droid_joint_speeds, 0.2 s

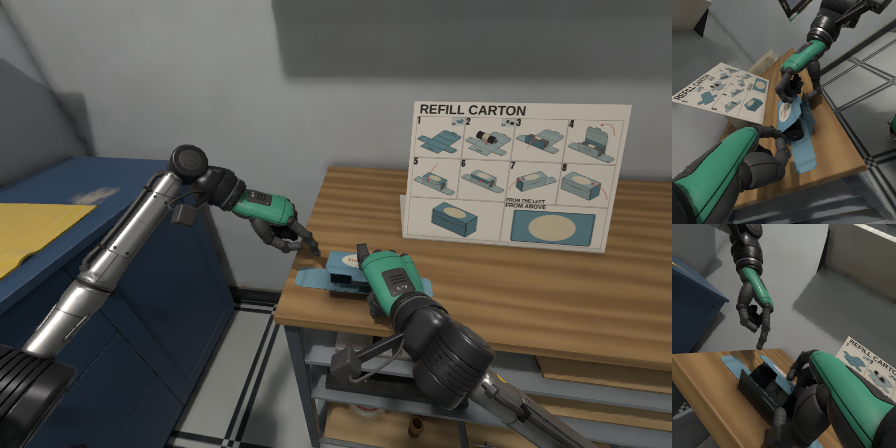R joints 33 33 -51 129 -11 -59 50, 503 -1 49, 54 20 -82, 77 29 57, 25, tips 16 19 106, 16 75 108, 6 43 74, -10 40 66, -22 39 60. L joints 54 33 -24 88 82 -89 -51, 559 153 61, 4 -13 -99, -18 98 -13, 0, tips 33 -78 95, 28 -106 123, 6 -41 64, -10 -38 59, -22 -37 55. Torso joints 189. Base. Camera 177 9 427, 79 9 -61, 10 -99 -2

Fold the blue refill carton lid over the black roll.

[0.00, 0.00, 0.00, 0.01, 0.00, 0.00, 0.00, 0.74, 0.000, 0.000, 0.000, 0.000, 0.000, 0.000, 0.000, 0.000, 0.000, 0.000, 0.000, 0.000, 0.000, 0.000, 0.000, -0.34, -0.01, 0.35, 0.08, 0.31, 0.30, -0.14, 1.00, 0.000, 0.000, 0.000, 0.000, 0.000, 0.000, 0.000, 0.000, 0.000, 0.000, 0.000, 0.000, 0.000, 0.000, 0.000, 0.000, 0.000, 0.000, 0.00]
